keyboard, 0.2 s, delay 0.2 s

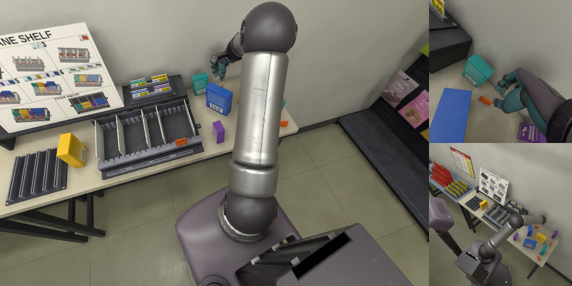R 22 625 733, 0 100 -1, -55 1 84, 17, tips 15 31 125, 23 63 126, 6 63 125, -10 40 66, -21 39 60. Base. Camera 694, 0 86 51, 100 0 0

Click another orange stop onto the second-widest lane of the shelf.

> f5 x1
